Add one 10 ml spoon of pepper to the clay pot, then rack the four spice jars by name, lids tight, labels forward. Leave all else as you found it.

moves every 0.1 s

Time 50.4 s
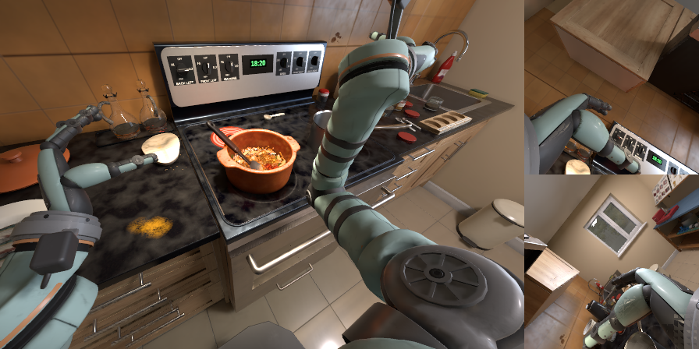C544 R566512356509488599599510492081t513490603i518589604m503590605e548587325 L455540306546493588582541461081t513510603i518411604m503411605e422614231

R500498498 L500499498
R500496498 L500496498
R501490497e491494495 L500489498e499491498
R501482496501500500500e486488491 L501482497501500500500e498481494
R500476495e488482489 L501477496e498476493
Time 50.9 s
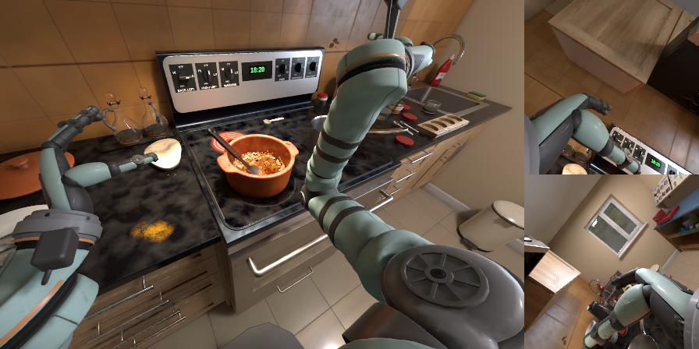C543 R565511357509487599599511492081t513490603i518589604m503590605e543589326 L454539307546493588582542461081t513510603i518411604m503411605e420615233

R500473496e489478492 L500474497e500475497
R500474498e492478492 L500474498e500475498
R500478500e496481491 L500478500e499476495
R500481500e498483491 L499480500e498477493
R499480500e499483492 L499480499e499478493
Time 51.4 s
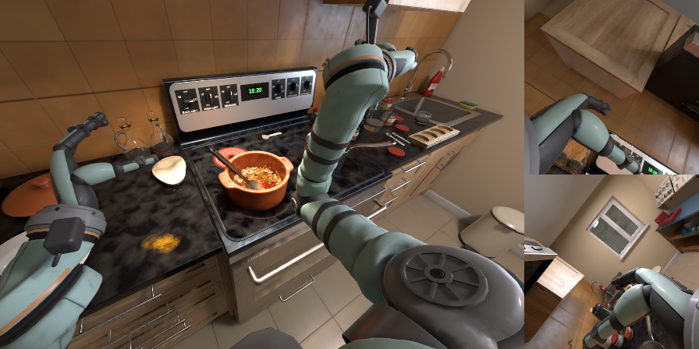C541 R562512363509487599599511492081t513490603i518589604m503590605e535590327 L451539312546492589582542461081t513510603i518411604m503411605e417614236

R499480499e499483492 L500481499e499478493
R500479498e498482492 L500480499e499478494
R500479499e497482492 L500480499e499478495
R499481500e497482492 L500480499e499478495
R499482500e497483492 L499481499e499479494
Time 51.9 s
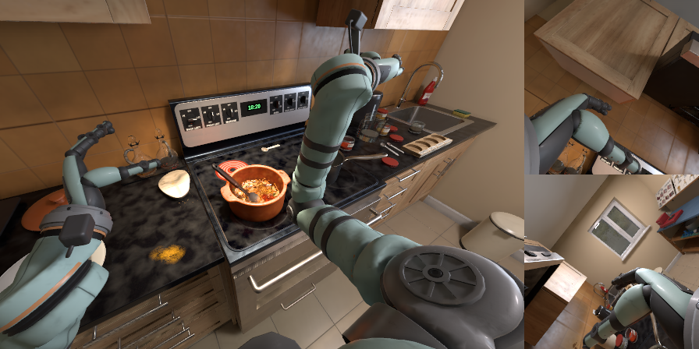C539 R559513367509487599599511492081t513490603i518589604m503590605e531592327 L448541317546492589582542461081t513510603i518411604m503411605e415614238

R499484499e497485491 L499484499e499480492
R499489499e497490490 L500489499499500500500e499484491
R500495499e496496493 L500496499
R500498499499500500500e497499498
Re498500501
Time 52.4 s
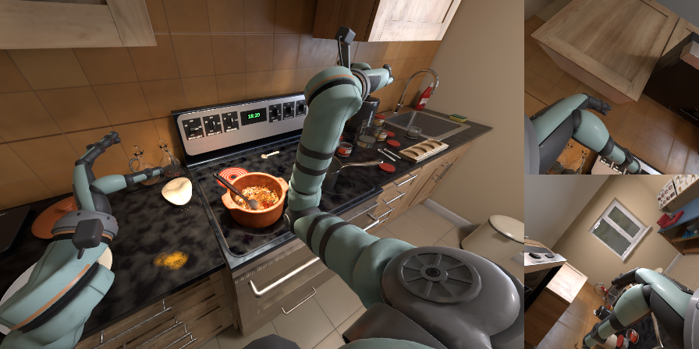C538 R557516369509488599599510493081t513490603i518589604m503590605e528594325 L447544319546493589582541461081t513510603i518411604m503411605e413614236

hold
hold
hold
R501497497501501500500
R501495497501503499500
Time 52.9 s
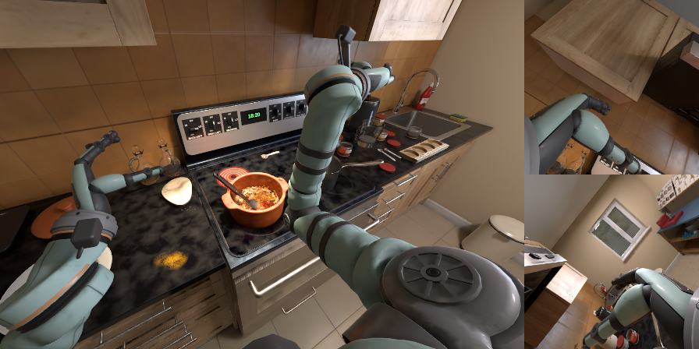C538 R558516369510487599599510491081t513490603i518589604m503590605e528593325 L447544319546493589582541461081t513510603i518411604m503411605e413614236

R500493497501506497500 L500498499
R499491497502510496500e509499504
R498489496504513494500e514499505
R497486493505516492500e514498505
R494482490507519489500e515497506
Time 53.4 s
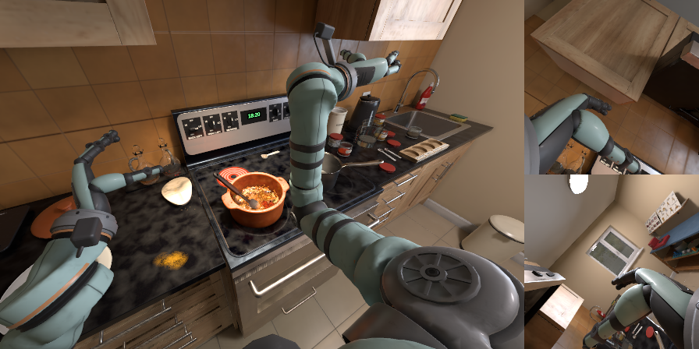C538 R557510367532479593595500468081t513490603i518589604m503590605e533592327 L447544319546493589582541461081t513510603i518411604m503411605e413613236

R488480487510522486500e518497506
R480479483513524482500e521496506
R470479480517525478500e524495506
R459482478520525472500e526494506
R445488478523525466500e528494505
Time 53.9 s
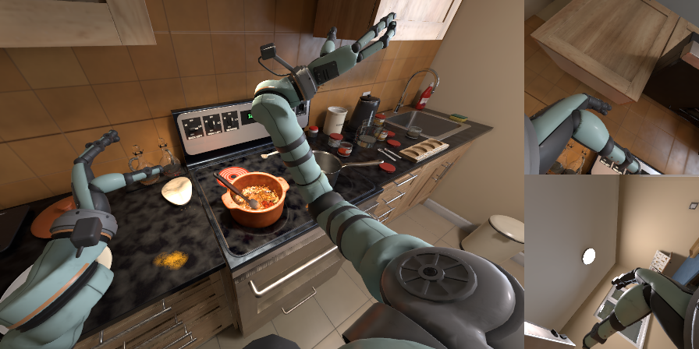C538 R541499356550436558565483426081t513490603i518589604m503590605e544590331 L447544319546493589582541461081t513510603i518411604m503411605e413613236

R431501479526524459500e530492505
R418519483527523451500
R411544492527520443500
R413572501527518437500
R427591505527517436500e532484501
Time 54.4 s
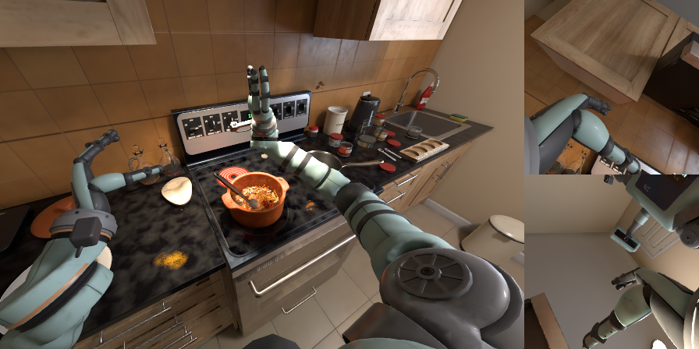C538 R493523349472404505513491401081t513490603i518589604m503590605e561585332 L447544319546493589582541461081t513510603i518411604m503411605e414613236

R446589499531515442500e525480502
R461570485539511451500e515471507
R468547472547504461500e504463511
R471535469552499465500e494456514
R477532479554500467500e493453512
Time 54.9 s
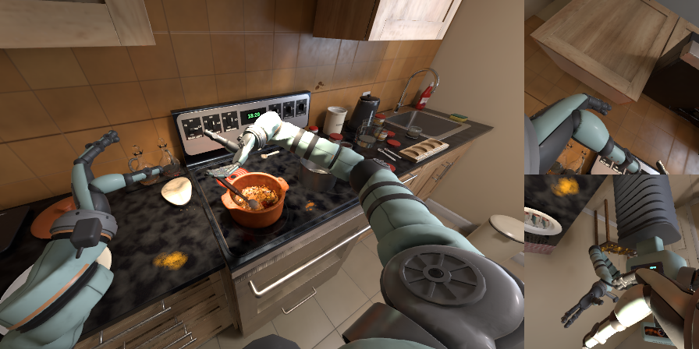C538 R471558338414471458517562423081t513490603i518589604m503590605e567570336 L447544319546493589582541461081t513510603i518411604m503411605e413613236

R486528498555503469500e492452509
R495519518555507472500e494454505
R501506534554511477500e495455502
R505490544554513482500e497458499
R508474549554514486500
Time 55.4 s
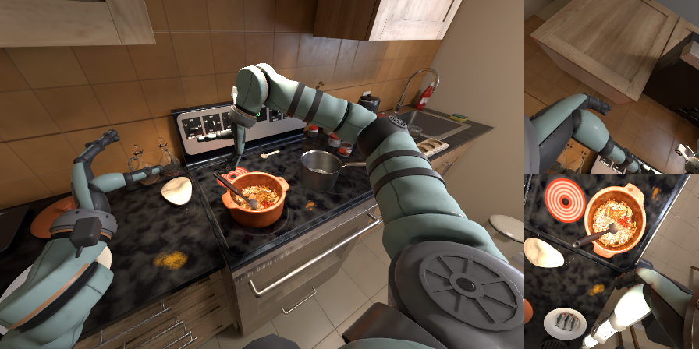C538 R470565355412546487546589502081t513490603i518589604m503590605e565545338 L447544319546493589582541461081t513510603i518411604m503411605e413613236

R510461546553514489500
R511465535548509486500
R513489516535503480500e494465492
R515514501520499476500e494472493
R519525497511498475500e493478494
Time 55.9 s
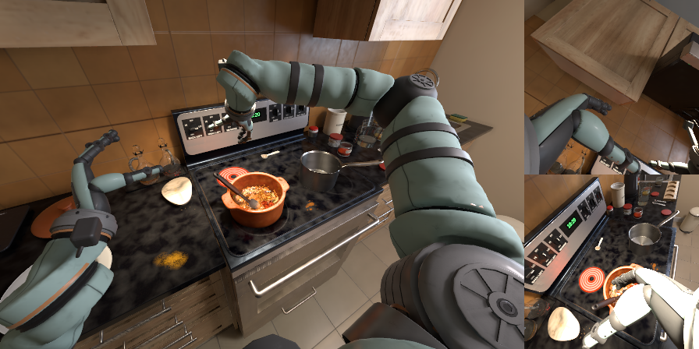C538 R479561370432566531571551548081t513490603i518589604m503590605e564526334 L447544319546493589582541461081t513510603i518411604m503411605e413613236

R523524498508499476500e493480494
R526520499506500479500e494483494
R527516499505500481500e496485494
R526512499504500483500e497486494
R525508500504501485500e497487494
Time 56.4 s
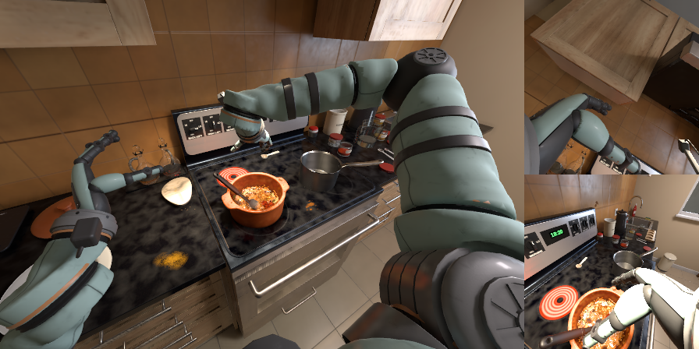C538 R494571370459583539583516553081t513490603i518589604m503590605e562516331 L447544319546493589582541461081t513510603i518411604m503411605e413613236

R522506500503502487500e497489495
R519504500502501490500e498492496
R515502500502501492500e499494497
R511501500502501494500e498495498
R507500499
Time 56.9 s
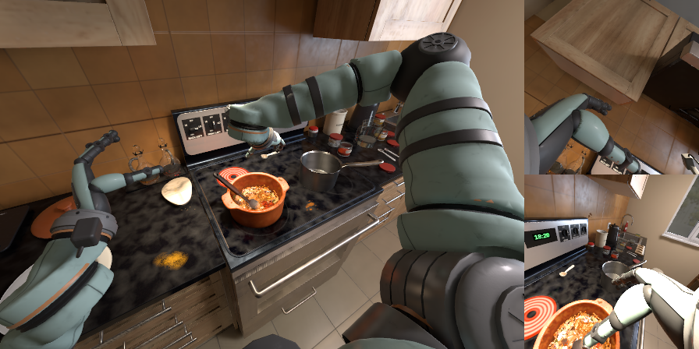C538 R503574371473586543586501552081t513490603i518589604m503590605e562512328 L447544319546493589582541461081t513510603i518411604m503411605e413614236

R502498498500500498500
R500499498500500499500
hold
R500498499
hold
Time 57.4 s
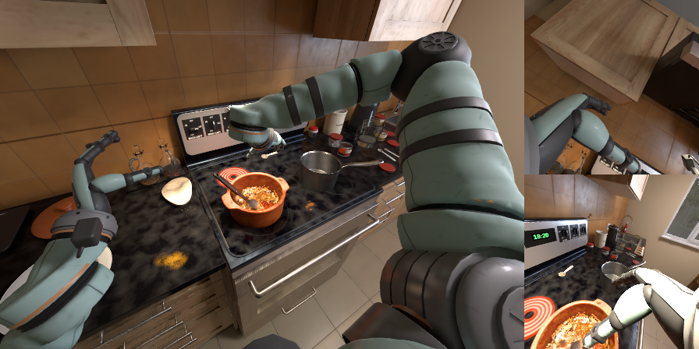C538 R503574371474587543586500552081t513490603i518589604m503590605e562512328 L447544319546493589582541461081t513510603i518411604m503411605e413613236

B500498500
B500495500
B500490500
B499485500
B499480500
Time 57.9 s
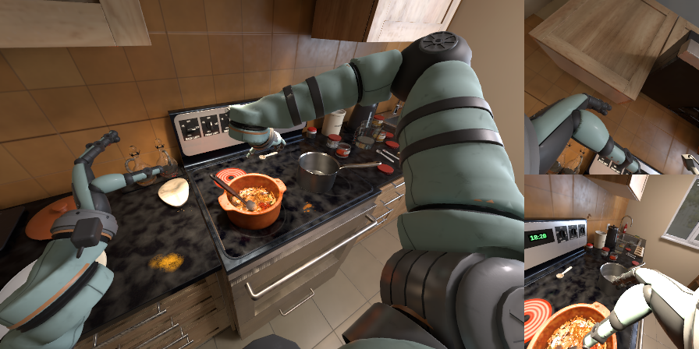C538 R504574371475587543586500552081t513490603i518589604m503590605e562512328 L447544319546493589582541461081t513510603i518411604m503411605e414613236

B499476499
B499471499
B499467499
B499463499
B499459499
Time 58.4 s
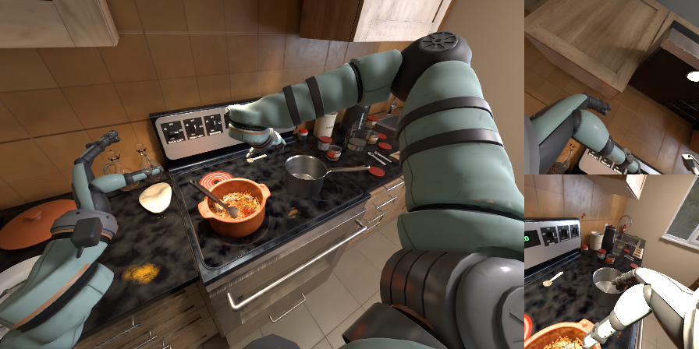C538 R503574371474587543586500552081t513490603i518589604m503590605e561512327 L447544319546493589582541461081t513510603i518411604m503411605e412613235

B499455500
B498451499
B498447499
B498444499
B498441499
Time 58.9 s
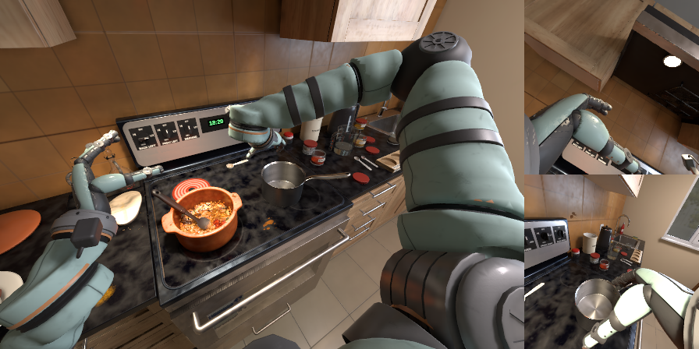C538 R503574371474587543586500552081t513490603i518589604m503590605e560512327 L447544319546493589582541461081t513510603i518411604m503411605e411613235

B498439499
B498436499
B498434499
B498432498
B498430498
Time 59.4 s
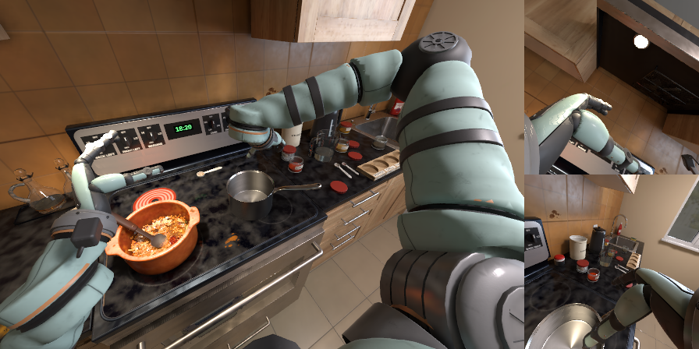C538 R503574371474587543586500552081t513490603i518589604m503590605e559512326 L447544319546493589582541461081t513510603i518411604m503411605e410613234

B498429499
B497428499
B497427499
B498427499
B498427498
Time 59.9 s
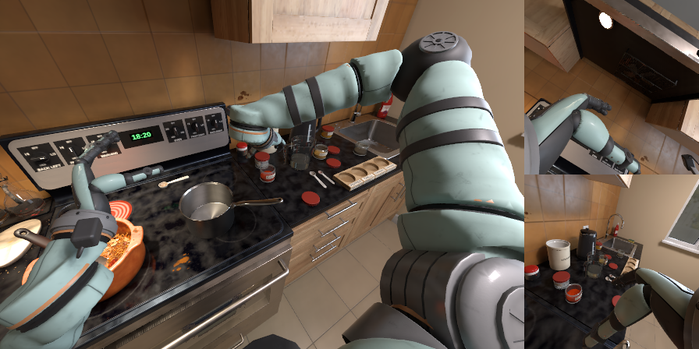C538 R503574371474587543586500552081t513490603i518589604m503590605e558512326 L447544319546493589582541461081t513510603i518411604m503411605e410613234

B497427498
B497427499
B498428499
B498430499
B498431498
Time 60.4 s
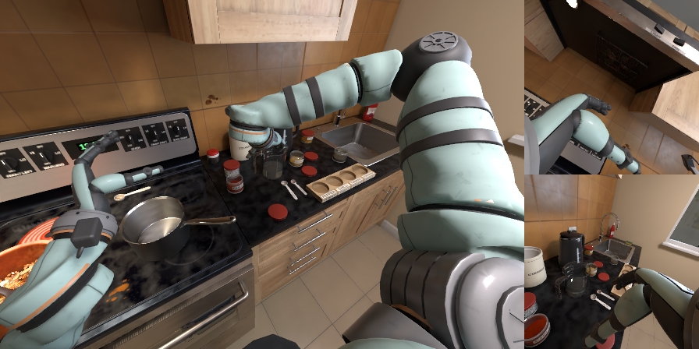C538 R503574371474587543586500552081t513490603i518589604m503590605e558512326 L447544319546493589582542461081t513510603i518411604m503411605e410613234

B498432498
B498434499
B498437499
B498440499
B498442499
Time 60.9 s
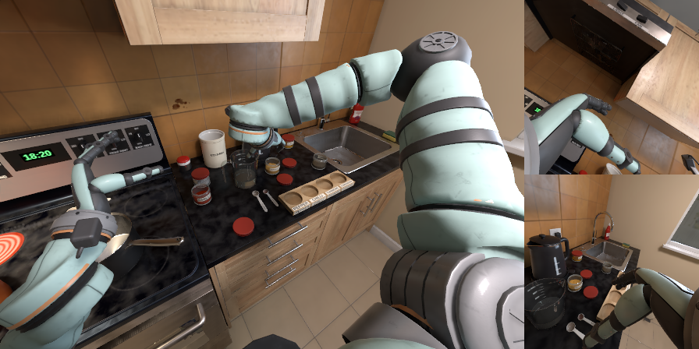C538 R503574371474587543586500552081t513490603i518589604m503590605e559512326 L447544319546493589582541461081t513510603i518411604m503411605e410613234

B498446499
B498449499
B498452499
B499456499
B499461499
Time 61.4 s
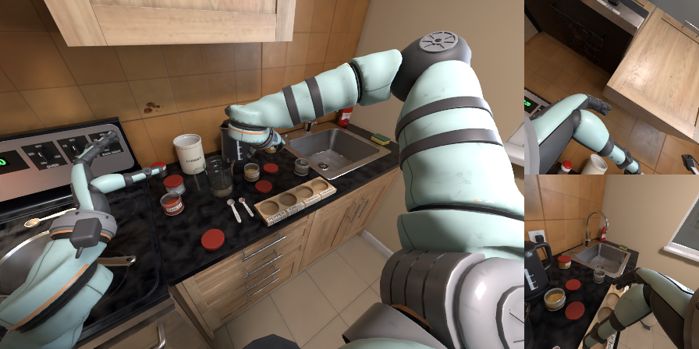C538 R503574371474587543586500552081t513490603i518589604m503590605e559512327 L447544319546493589582542461081t513510603i518411604m503411605e410613235

B499464499
B499468500
B499473500
B499478500
B499482500
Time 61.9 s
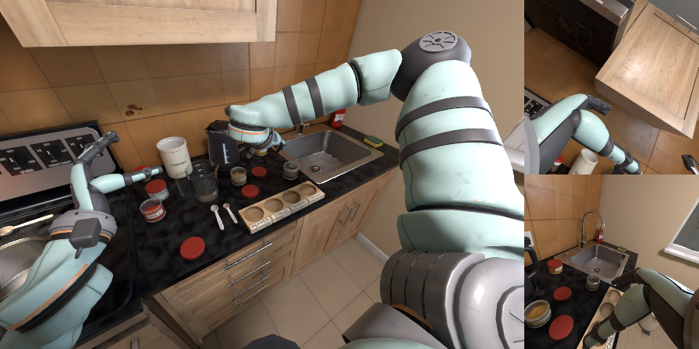C538 R503574371474587543586500552081t513490603i518589604m503590605e560512327 L447544318546493589582542461081t513510603i518411604m503411605e411613235

R498498497 B500487500
B500492499
B500496499
hold
hold
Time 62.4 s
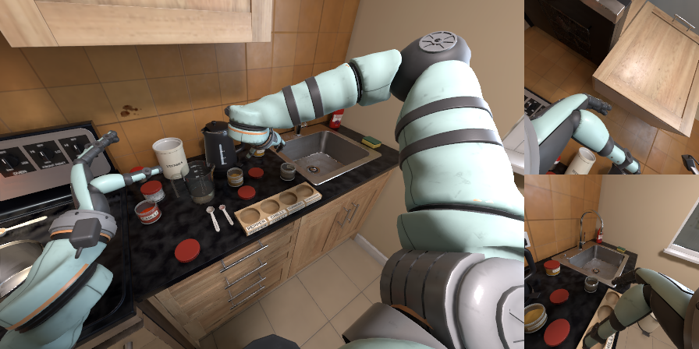C538 R503574371474587543586500552081t513490603i518589604m503590605e562512328 L447544319546493589582541461081t513510603i518411604m503411605e413613236

hold
hold
hold
R511494505500498502500
R522488511499495504500
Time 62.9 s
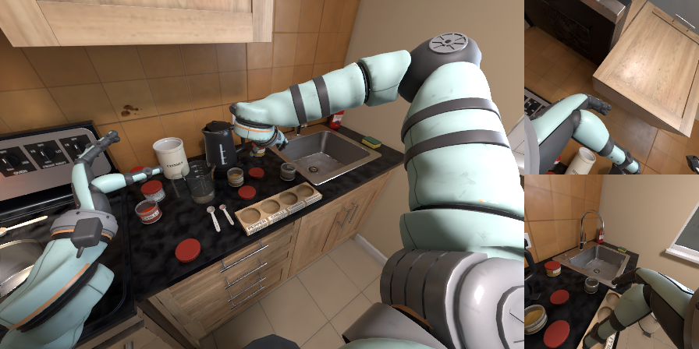C538 R507573373472586542584502554081t513490603i518589604m503590605e565512328 L447544319546493589582541461081t513510603i518411604m503411605e414613236

R535482517499492505500
R545478522498491507500
R549477525498490508500
R549477526498490507500
R548477525498490507500
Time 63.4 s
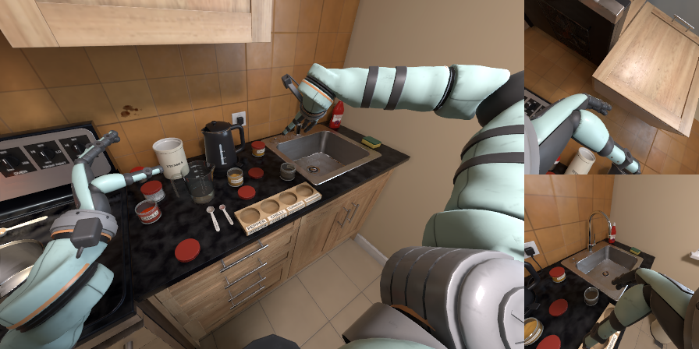C538 R530561386453583531572515568081t513490603i518589604m503590605e593519316 L447544319546493589582542461081t513510603i518411604m503411605e413613236

R546479526498489507500
R546484529497489506500
R544493532498490505500
R534511533499491502500
R521529532500493498500
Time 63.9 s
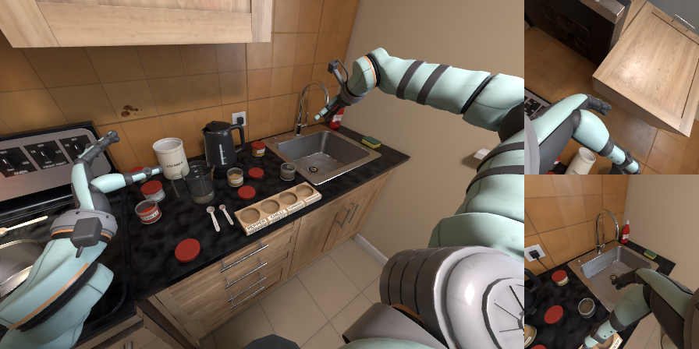C538 R552561404442580517556524579081t513490603i518589604m503590605e601525311 L447544319546493589582541461081t513510603i518411604m503411605e413613236

R505542527502496495500
R492549521503499493500e480502521
R485552516503500492500
R482552513503501492500
R482553512503501492500
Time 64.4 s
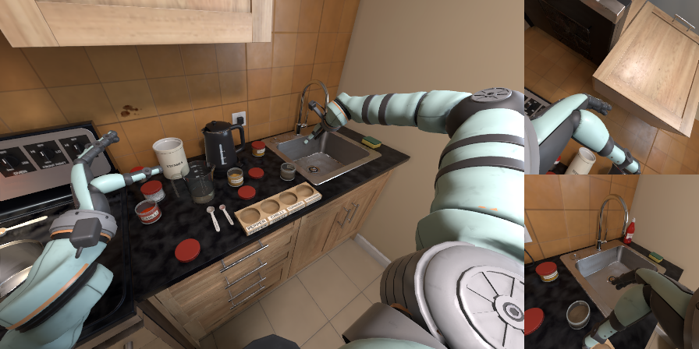C538 R548588416452586520557513581081t513490603i518589604m503590605e591527322 L447544319546493589582541461081t513510603i518411604m503411605e413613236

R482553513504501492500
R481554513504501492500
R481552512503500493500
R484542509503500494500
R488530505503500496500
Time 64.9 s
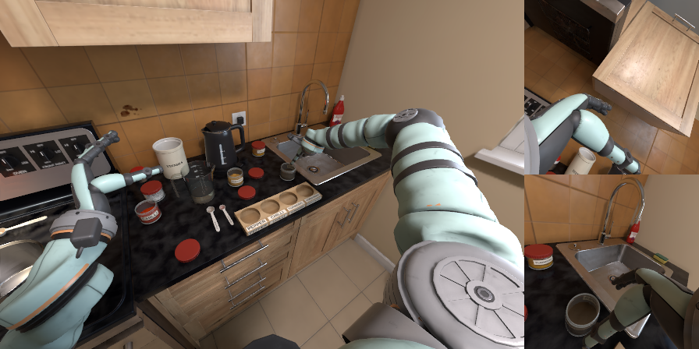C538 R541615423463590525558501581081t513490603i518589604m503590605e575539334 L447544319546493589582541461081t513510603i518411604m503411605e413613236

R493515501
R497503498501500499500
hold
hold
hold
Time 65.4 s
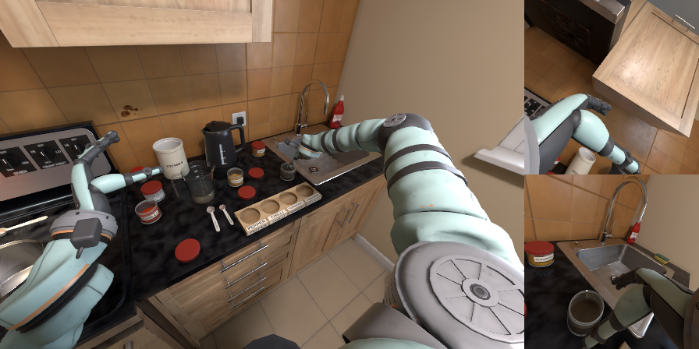C538 R540617424464590526558500581081t513490603i518589604m503590605e573542336 L447544319546493589582541461081t513510603i518411604m503411605e413614236

hold
R499498498
R499497497
hold
hold
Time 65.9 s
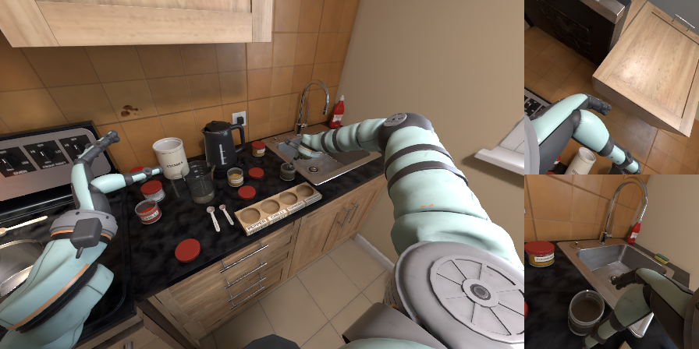C538 R540617423464590526558500581081t513490603i518589604m503590605e573542335 L447544319546493589582541461081t513510603i518411604m503411605e413613236

hold
hold
hold
L502499499500500503500
L507500500499500507500
